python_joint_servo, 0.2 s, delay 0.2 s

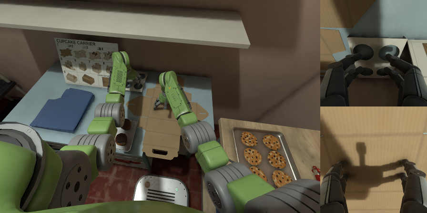R joints -26 22 38 34 142 115 78, 563 35 14, 0 0 -100, 1 100 0, 126, tips 18 -74 147, 18 74 147, -18 74 147, -18 -74 147. L joints 9 33 22 46 153 98 50, 712 285 64, 32 -1 -95, 2 100 0, 52, tips 18 34 147, 18 -34 147, -18 -34 147, -18 34 147. Torso joints 747. Base. Head 8 57. Camera 104 11 740, 54 8 -84, 14 -99 0
right.servo_j([-0.450, 0.389, 0.655, 0.590, 2.477, 2.002, 1.367])
right.gripper.move(0.126)
right.move_thumb(0.018, -0.074, 0.147)
right.move_index(0.018, 0.074, 0.147)
right.move_middle(-0.018, 0.074, 0.147)
right.move_ring(-0.018, -0.074, 0.147)
left.servo_j([0.159, 0.570, 0.384, 0.800, 2.674, 1.719, 0.872])
left.gripper.move(0.052)
left.move_thumb(0.018, 0.034, 0.147)
left.move_index(0.018, -0.034, 0.147)
left.move_middle(-0.018, -0.034, 0.147)
left.move_ring(-0.018, 0.034, 0.147)
torso.move(0.747)
base.move(0.000, 0.000, 0.000)
head.move(0.141, 0.995)

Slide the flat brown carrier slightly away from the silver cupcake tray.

right.servo_j([-0.430, 0.376, 0.666, 0.588, 2.479, 1.999, 1.298])
left.servo_j([0.158, 0.568, 0.385, 0.801, 2.674, 1.717, 0.871])
left.gripper.move(0.053)
left.move_thumb(0.018, 0.035, 0.147)
